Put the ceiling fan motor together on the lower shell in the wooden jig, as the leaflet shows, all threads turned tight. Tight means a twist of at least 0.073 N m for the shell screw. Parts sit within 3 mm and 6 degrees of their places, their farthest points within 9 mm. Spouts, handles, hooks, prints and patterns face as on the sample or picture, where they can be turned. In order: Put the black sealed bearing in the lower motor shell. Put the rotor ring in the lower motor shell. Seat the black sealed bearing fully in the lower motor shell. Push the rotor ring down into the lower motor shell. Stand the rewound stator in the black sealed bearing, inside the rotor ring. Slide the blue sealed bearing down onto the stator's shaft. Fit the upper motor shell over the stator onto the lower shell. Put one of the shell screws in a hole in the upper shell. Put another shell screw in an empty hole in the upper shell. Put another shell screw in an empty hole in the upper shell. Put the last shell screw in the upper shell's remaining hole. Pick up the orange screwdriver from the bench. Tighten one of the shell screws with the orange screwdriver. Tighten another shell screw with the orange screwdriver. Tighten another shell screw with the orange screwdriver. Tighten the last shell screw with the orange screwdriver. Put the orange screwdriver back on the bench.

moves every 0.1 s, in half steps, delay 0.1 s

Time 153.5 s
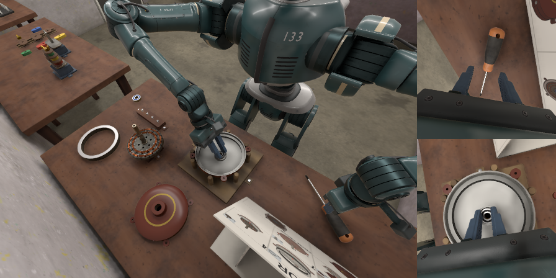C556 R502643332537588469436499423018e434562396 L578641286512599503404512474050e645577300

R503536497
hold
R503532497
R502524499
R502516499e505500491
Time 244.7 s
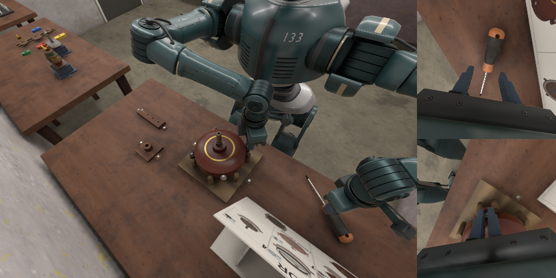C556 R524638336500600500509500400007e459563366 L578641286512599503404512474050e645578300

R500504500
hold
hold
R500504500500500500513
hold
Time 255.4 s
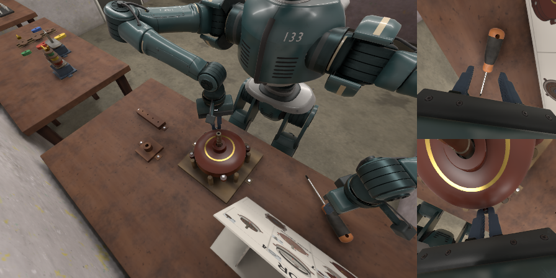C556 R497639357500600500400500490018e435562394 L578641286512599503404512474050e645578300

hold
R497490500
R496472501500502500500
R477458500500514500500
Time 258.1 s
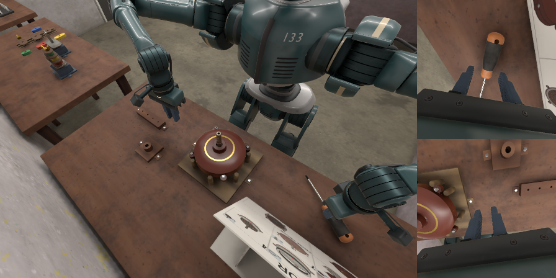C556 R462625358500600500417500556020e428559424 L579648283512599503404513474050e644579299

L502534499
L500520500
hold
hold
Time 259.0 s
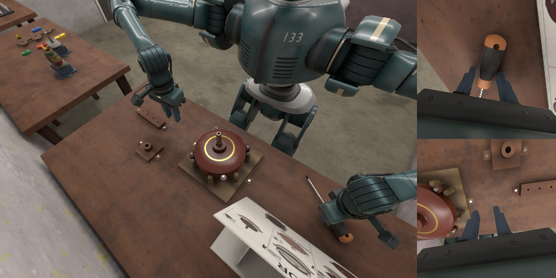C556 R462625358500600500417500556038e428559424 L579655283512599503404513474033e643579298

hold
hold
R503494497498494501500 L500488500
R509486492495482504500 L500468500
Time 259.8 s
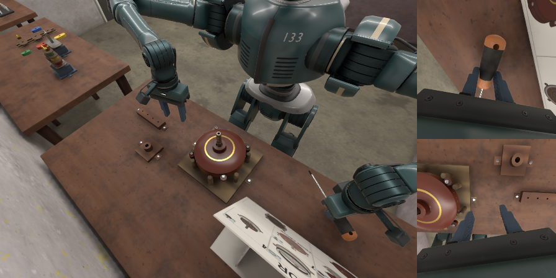C556 R466618354495600494404498529052e429556420 L576642284507600499402507484029e646579301

R536446465484426513500e513470484 L435446522482564532500
R538444464484426513500e512476483 L434450523484566534500
R539446466484426513500 L432452524484566534500
R539446466486426514500 L429450524482566535500
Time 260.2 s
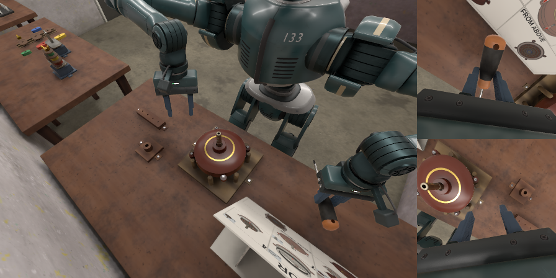C556 R473607347493598479403489478052e431551417 L563630288482598490405486529029e648579303

R539446466486426514500 L431450526481566534500
R541446464486426511500 L433448526482568535500
R541446464486426511500 L435448527482568535500
R541446464484426513500e509490482 L433446529482566535500
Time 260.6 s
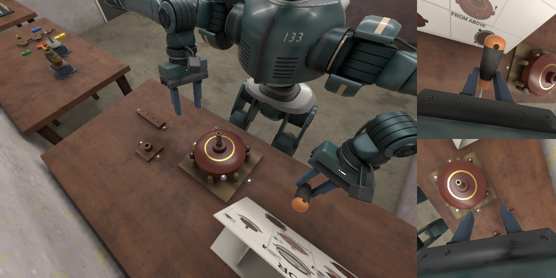C556 R482596340499594467429476434052e433549413 L548620294455589493436473572029e648579303

R540448467484428513500 L436448529482566532500
R542446469484426513500 L437446530481566534500
R543446467484426513500 L438446532482566535500
R542448469484428513500 L438448532484566534500
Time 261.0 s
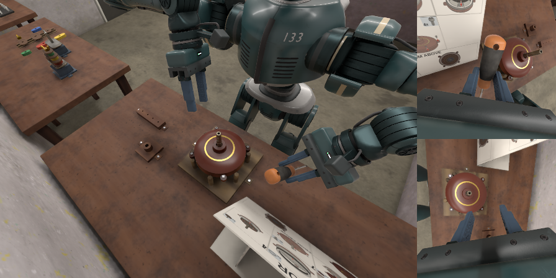C556 R490585333510591459474463411052e434548408 L535609300436577509483474595029e645576300

R543446470484426513500 L438448532481568534500
R543446470486426514500 L441448532481566534500
R543448470486428514500e520494458 L444448533481564534500
R543450470484428513500 L446448531482564532500
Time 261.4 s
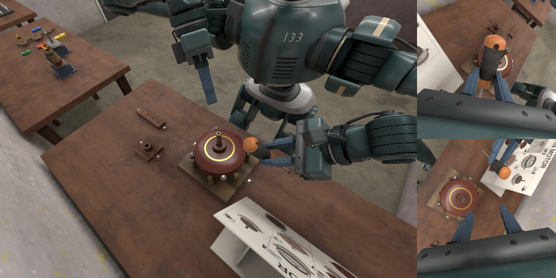C556 R499573327523588458525453415052e438548400 L522598308430563534535488593029e634571292

R535470474488442510500 L455458527484556528500e439482467
R529500476492462506500 L466468522488544523500e453484477
R522514482495482504500 L479480515493528516500e467492485
R511510491498494501500 Le487502493
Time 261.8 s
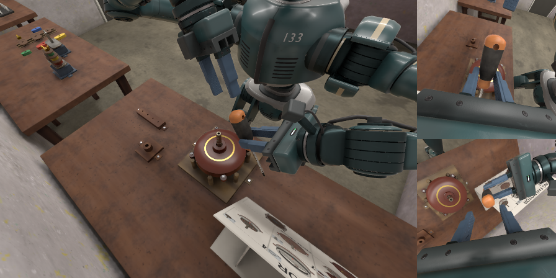C556 R507570321533587462556450434052e441549392 L513590313436555554568507573029e624568287

L498498501
hold
hold
hold
hold
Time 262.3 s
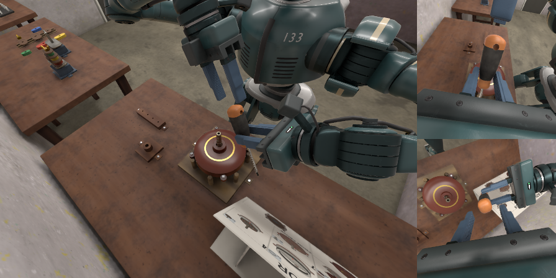C556 R507570321533587462557450434052e441549392 L513590313436554555568507573029e624569286

R498500501
hold
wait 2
R506514498501498504500
R515528496501496507500
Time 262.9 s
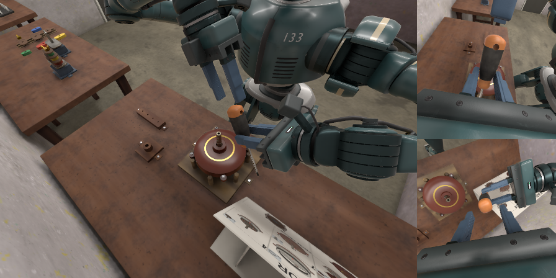C556 R507572321531587463558451435052e441550392 L513590313436554555568507573029e624569286

R518538490
R516540487
R513538484501500502500
R513538484
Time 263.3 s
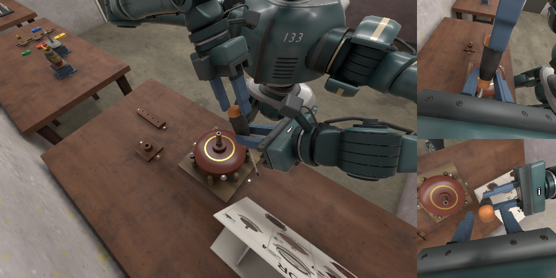C556 R510579319530588463559453435052e442552388 L513590313436554555568507573029e624569286

R513536484
R510532487
R505520493
hold
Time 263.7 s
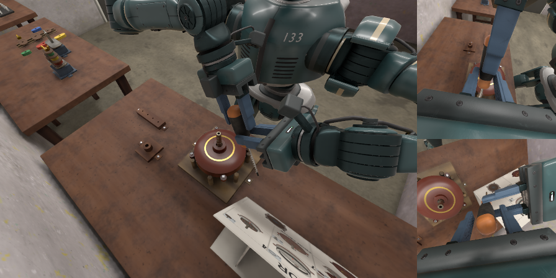C556 R512585316530588464560453435052e443554385 L513590313436554555568507573029e624569286

hold
R501500502500500500460
R500500500500500500460
R502500499500500500460
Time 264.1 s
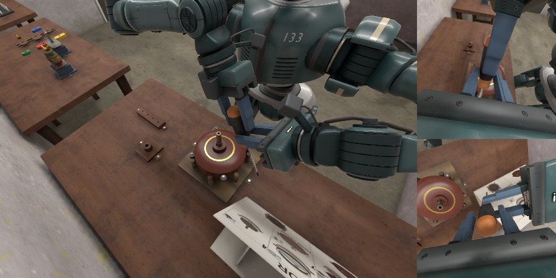C556 R512585316530588464560453435037e443554385 L513590313436554555568507573029e624569286

R500498500500500500463
hold
hold
R500500500
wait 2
L500500500500500500525
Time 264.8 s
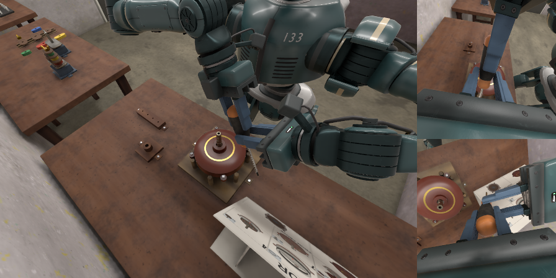C556 R512585316530588464560453435029e443554385 L513590313436554555568507573029e624569286

hold
hold
hold
hold
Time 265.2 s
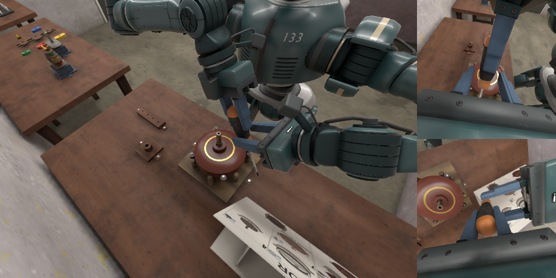C556 R512585316530588464560453435029e443554385 L513590313436554555568507573054e624569286

hold
L506496495
L516488487
L529476476
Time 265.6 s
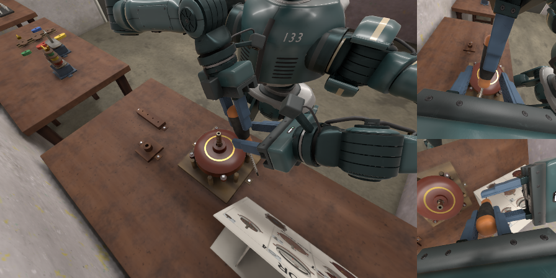C556 R512585316530588464560453435029e443554385 L515589312436554555568507573054e625569287

L545468463
R497500500501494504500 L559478455
R492502496505484509500 L569502452
R485506491510470518500 L573522454
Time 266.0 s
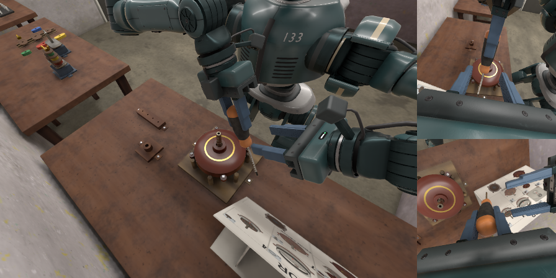C556 R512585316529590466564456437029e444554384 L526585304436554555568507573054e633572291

R479510486516456526500 L571532455
R473510486519446533500 L559530465
R469510484520440538500 L544524475499500498500
R466514484520442538500 L527514486
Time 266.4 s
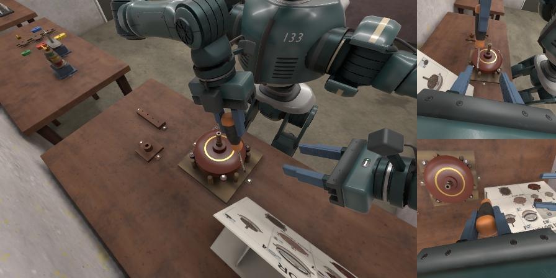C556 R506587313517598487590480462029e452553376 L538591296436554555568507573054e641576297

R466522484519444536500 L512506493
R474532487514458527500
R487542493509478514500
R496538498503492503500 L498500501
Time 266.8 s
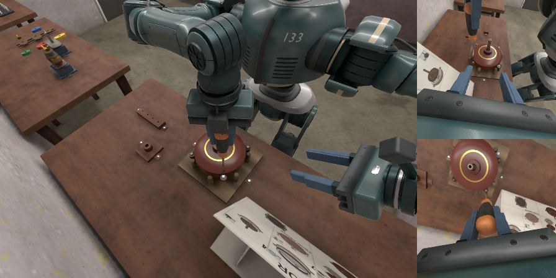C556 R501594310500600501599500489029e459554369 L540591295436555555568507573054e642576297

hold
hold
hold
R500500500
R500502500498506501500
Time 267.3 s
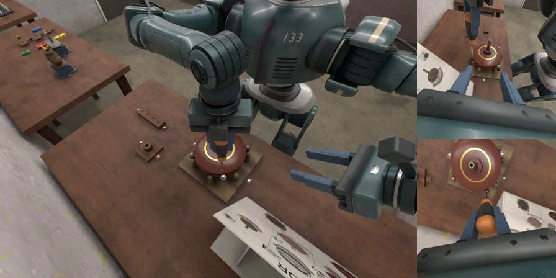C556 R501596310500600501600500490029e459555369 L540591295436555555568507573054e642576297

R503506500497514500500e498492504
R503506500497520500500
R500506500499520498500
R500504500500516500500
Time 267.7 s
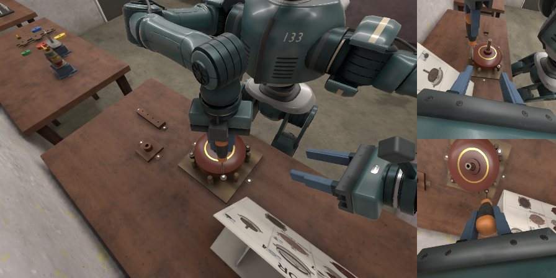C556 R502597310500600499598500480029e458554370 L540591295436555555568507573054e642576297

hold
hold
hold
R500502500
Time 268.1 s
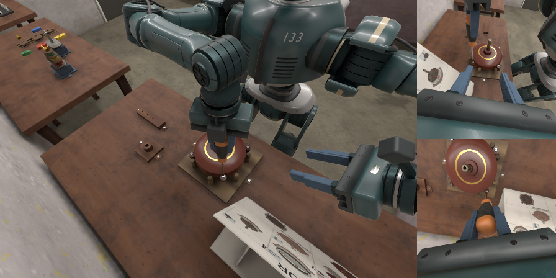C556 R502598310500600499597500475029e458554370 L540591295436555555568507573054e642576297

R501504502500498500500
R501510502500482500500
R501516502500474500500
R500512500500522500500
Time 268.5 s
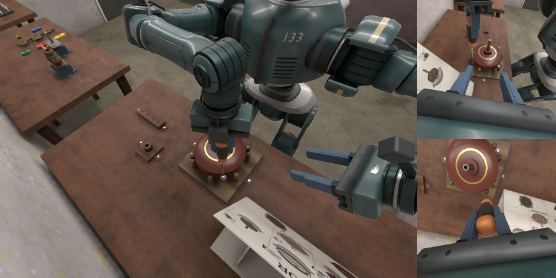C556 R502599310500600499599500485029e458555370 L540591295436555555568507573054e642576297

R500508500500582500500
R497508500500616500500
R497508500500624500500
R498508501500626500500e505480506
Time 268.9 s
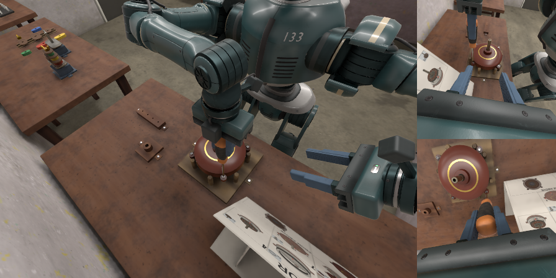C556 R502599310500600499566499425029e458553371 L540591295436555554568507573054e642576297

R498508501500626500500e508476506
R498508501500624500500e508476506
R498508501501626502500
R498508501501624502500
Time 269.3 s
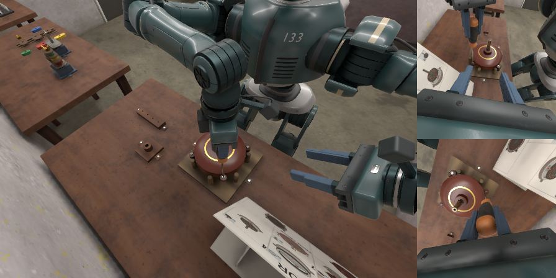C556 R502599310500600499484499401029e460548372 L540591295436555554568507573054e642576297

R498508501501626502500
R498508501501626502500
R500508503503626500500e515474506
R500506503503626500500e518470506
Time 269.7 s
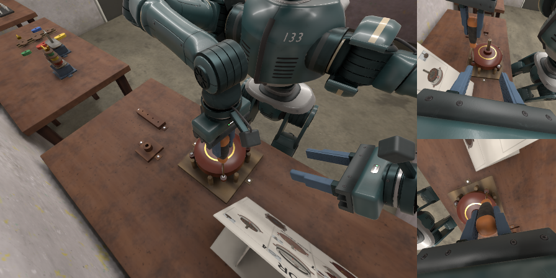C556 R502599310500600499414500450029e462543373 L540591295436555555568507573054e642576297

R500506503503626500500
R500506503503626500500
R500506503503626500500
R501506502502626499500
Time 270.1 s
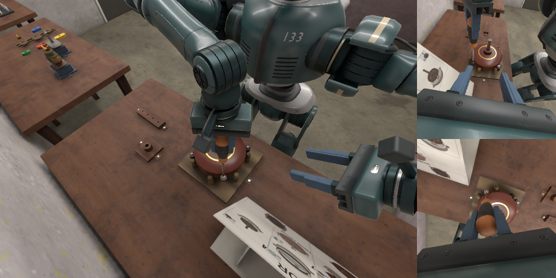C556 R502600310500600500406500535029e465538375 L540591295436555555568507573054e642576297

R501504502502626499500e529470507
R500504500502626499500
R502504499502624499500
R502504499502624499500
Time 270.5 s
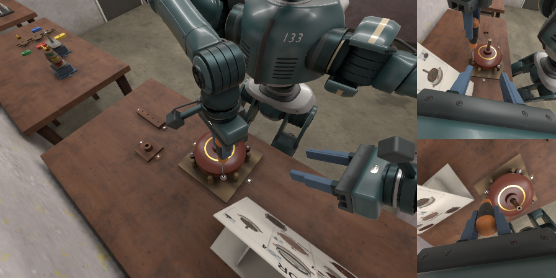C556 R502600310501600500468500595029e470532377 L540591295436555555568507573054e642577297

R502504499499618498500
R500502500499576498500
hold
hold
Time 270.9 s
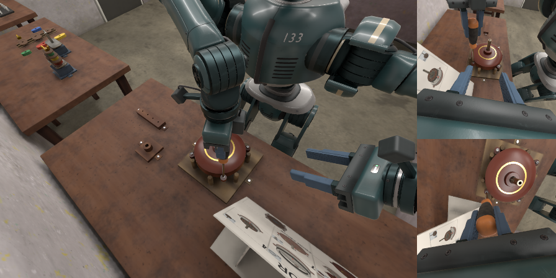C556 R502600310501600500523500597029e474528378 L540591295436555555568507573054e642577297

R502502499500500500500
R502502499500496500500
R502494499500478500500
R500486500500452500500
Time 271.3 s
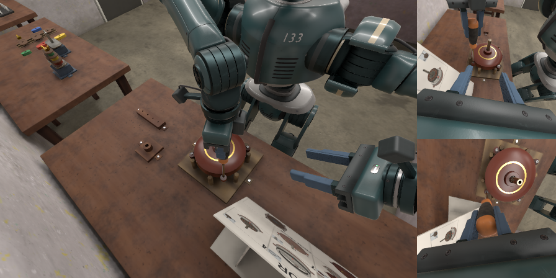C556 R502600310500600500518500598029e474529378 L540591295436555555568507573054e642577297

R501486502500418500500
R500492503502390499500e475520495
R500498500503376500500
R500500500500374500500
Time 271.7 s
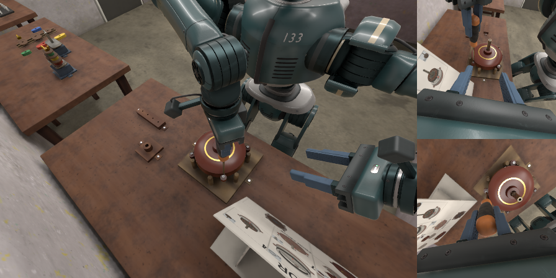C556 R502598311501600501450499586029e469533376 L540591295436555554568507573054e642576297

R501502502500374500500
R500500503500374500500
R498500501501376502500
R500500500501376502500
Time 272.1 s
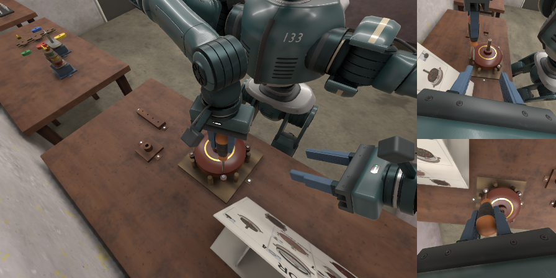C556 R502598311500600501401500514029e464539375 L540591295436555555568507573054e642576297

R500500500500376500500e487522493
R498500501500374500500
R498500501500374500500
R500500500503374500500
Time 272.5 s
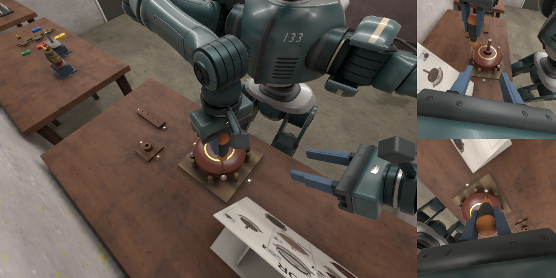C556 R502598311499600500427500431029e461544373 L540591295436555554568507573054e642576297

R499500498501376502500
R502500499500376500500
R500500500500376500500e493516495
R500500500501374502500
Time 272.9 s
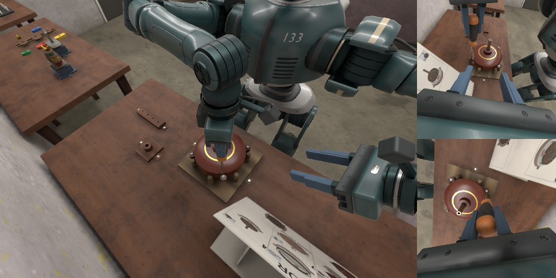C556 R502598311499600499507499400029e459549372 L540591295436555555568507573054e642576297

R500500500501372502500
R502500499503374500500
R502502499502376499500
R502500499500384500500
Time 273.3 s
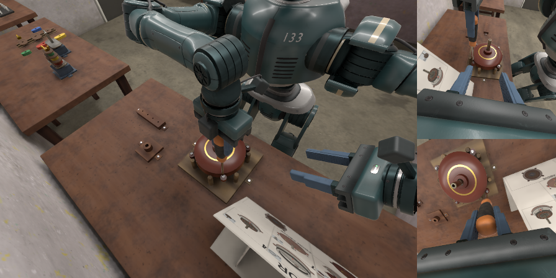C556 R502598310500600499583500443029e458554370 L540591295436555555568507573054e642576297

R500500500500422500500
hold
hold
R502500499500500500500
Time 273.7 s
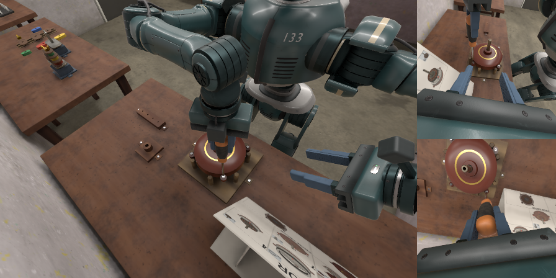C556 R502598310500600499597500475029e458556370 L540591295436555555568507573054e642576297

hold
R500500500500496500500
R500510500500482500500
R500518500500474500500
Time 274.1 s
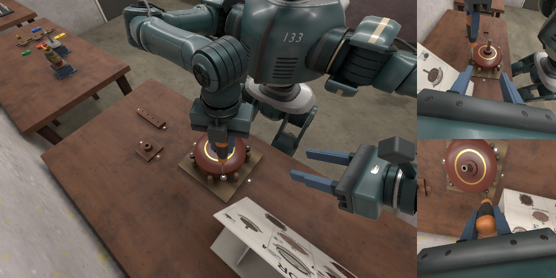C556 R502599310500600499598500480029e458556370 L540591295436555555568507573054e642576297

R500514500500522500500
R500508500500582500500e501486504
R500508500500616500500e502478509
R498508501500626500500
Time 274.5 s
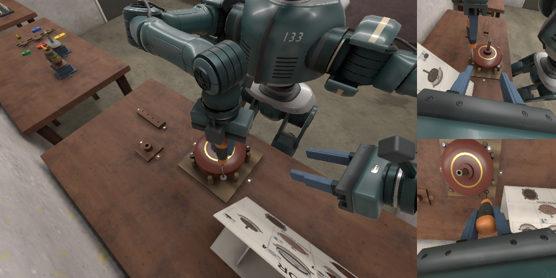C556 R502600310500600499574500433029e458554370 L540591295436555554568507573054e642576297

R498506501500626500500
R498506501500626500500
R498506501501628502500
R498506501501628502500
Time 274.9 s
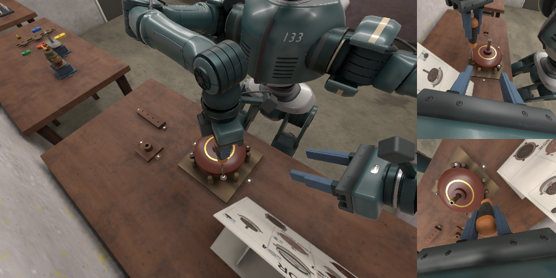C556 R502600310500600499506499400029e459550371 L540591295436555555568507573054e642576297

R498506501501624502500
R498506504501624502500e512474506
R500506503501624502500
R500506503503628500500
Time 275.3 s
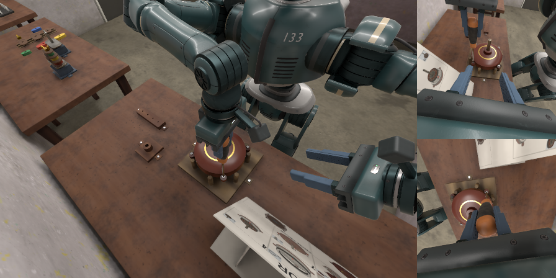C556 R502600310500600499426499432029e461546373 L540591295436555555568507573054e642576297

R500506503503626500500
R500506503503624500500e518472506
R500506503503624500500
R501506502502626499500
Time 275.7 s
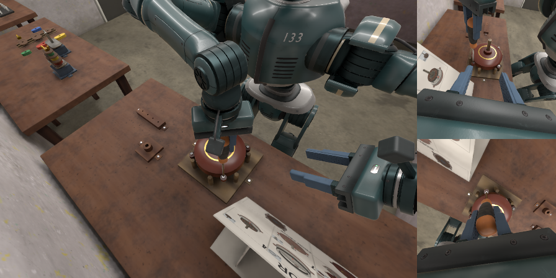C556 R502600310500600500403500525029e464540374 L540591295436555555568507573054e642576297

R501506502502626499500
R501506502502624499500
R501504502502628499500e526470507
R500504500502626499500
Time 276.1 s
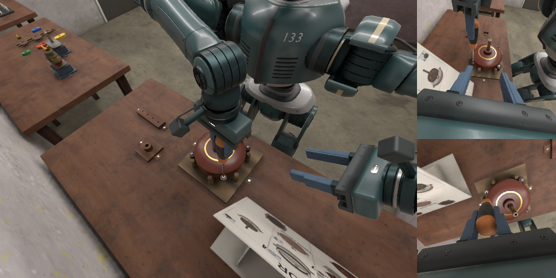C556 R502600310500600500448500586029e468534376 L540591295436555555568507573054e642576297

R502504499500626497500
R502502499500612497500
R502494499499552498500
R503486500500482500500
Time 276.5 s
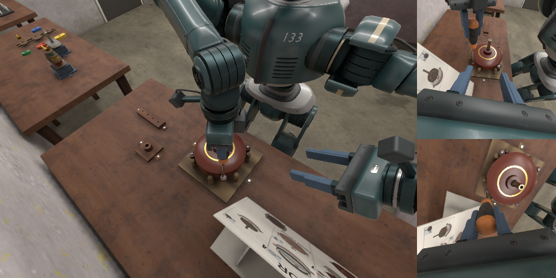C556 R502600310501600500512500599029e472530377 L540591295436555555568507573054e642576297

R501484502502424499500
R498492501502392499500
R498500501500378500500e475526492
R500502500500374500500
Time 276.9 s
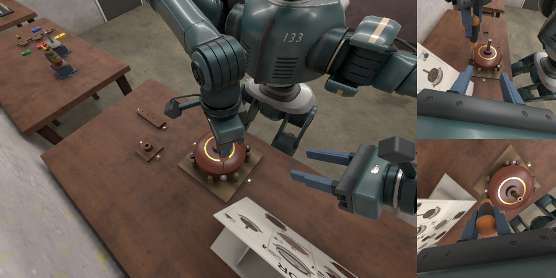C556 R502598310501600501449500586029e468534376 L540591295436555555568507573054e642576297

R501500502501374502500
R498500501501374502500
R498500501500376500500
R500500500500374500500
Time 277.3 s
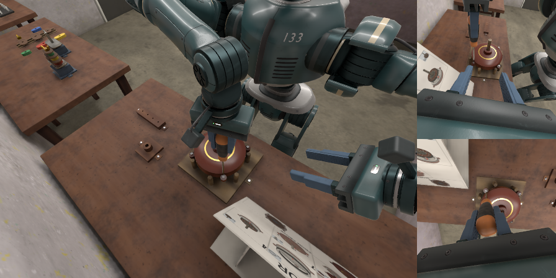C556 R502598311500600501401500515029e464540374 L540591295436555555568507573054e642576297

R500500500500374500500e489520493
R500500500501374502500
R498500501501376502500
R500500500502374499500
